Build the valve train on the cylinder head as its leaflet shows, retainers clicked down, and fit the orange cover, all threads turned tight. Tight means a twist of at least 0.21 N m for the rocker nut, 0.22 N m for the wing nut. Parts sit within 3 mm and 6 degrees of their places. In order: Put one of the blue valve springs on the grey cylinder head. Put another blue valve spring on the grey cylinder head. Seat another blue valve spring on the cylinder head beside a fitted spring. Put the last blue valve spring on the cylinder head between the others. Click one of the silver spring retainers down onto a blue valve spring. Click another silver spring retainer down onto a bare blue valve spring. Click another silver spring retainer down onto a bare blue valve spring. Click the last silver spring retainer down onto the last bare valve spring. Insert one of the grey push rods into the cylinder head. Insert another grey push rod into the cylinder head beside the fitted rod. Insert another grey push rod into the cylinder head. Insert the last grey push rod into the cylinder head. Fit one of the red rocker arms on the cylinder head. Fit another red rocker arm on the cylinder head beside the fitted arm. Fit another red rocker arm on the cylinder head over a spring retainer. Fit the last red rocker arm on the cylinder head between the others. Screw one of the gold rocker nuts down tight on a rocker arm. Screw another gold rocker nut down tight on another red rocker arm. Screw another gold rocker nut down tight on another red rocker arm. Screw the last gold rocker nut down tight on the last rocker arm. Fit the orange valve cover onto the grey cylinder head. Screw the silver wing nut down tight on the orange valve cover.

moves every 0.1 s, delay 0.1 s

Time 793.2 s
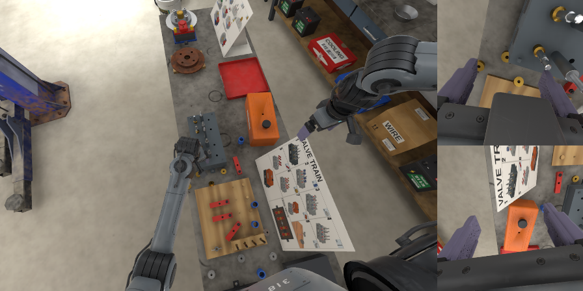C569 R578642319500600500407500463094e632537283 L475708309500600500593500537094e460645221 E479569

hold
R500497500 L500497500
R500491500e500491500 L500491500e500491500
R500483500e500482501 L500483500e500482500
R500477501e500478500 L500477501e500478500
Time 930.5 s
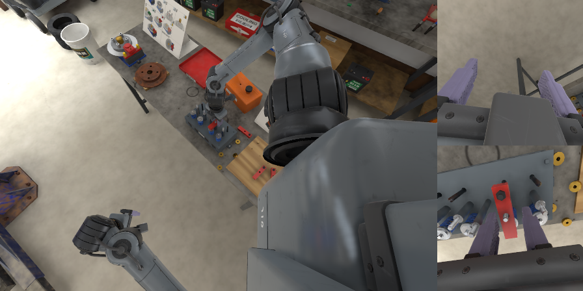C568 R500716372499600501571501429036e548590378 L427685246500600500508500600094e496646191 E415568

R534492466
R538500462
R538510461499500500500
R536518463
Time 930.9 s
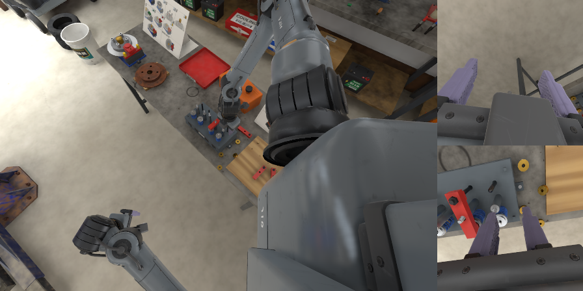C568 R515714356500600501571501429036e543578381 L427685246500600500508500600094e496646191 E415568

R535524464
R535526464
R536526464
R536526464
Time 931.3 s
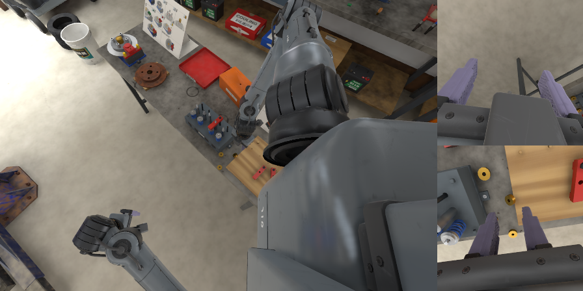C568 R531725340500600500571500429036e555589377 L427685246500600500508500600094e496646191 E415568

R536527464
R536527464
R534525465
R531523468499499500500
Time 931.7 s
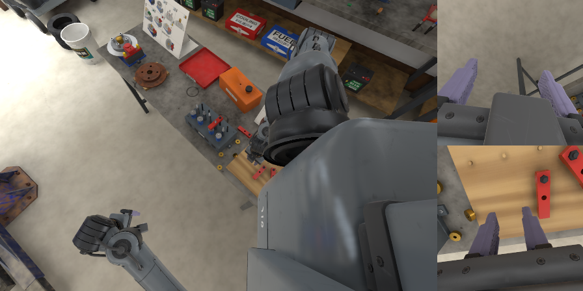C568 R547737324500600500571500429036e569603367 L427685246500600500508500600094e496646191 E415568

R523521476
R514517485
R507510493
R502503498
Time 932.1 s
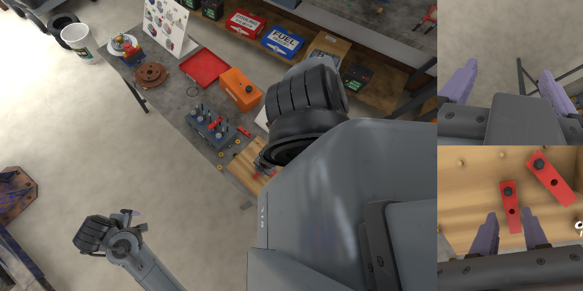C568 R556745315500600499571500430036e577612358 L427685246500600500508500600094e496646191 E415568

hold
hold
R500507500501501500500
R500514500
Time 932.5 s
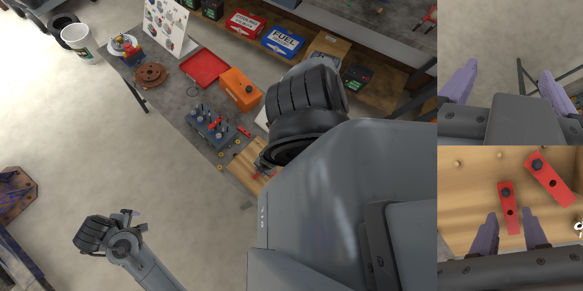C568 R557746315500600500571500430036e577613357 L427685246500600500508500600094e496646191 E415568

R500515499
R499512500
R500508500
R500505500
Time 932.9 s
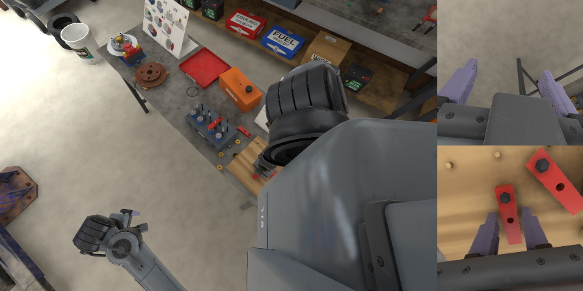C568 R556752315500600500571500429036e577617353 L427685246500600500508500600094e496646191 E415568

hold
R500501500
hold
hold
R500500501500500500464
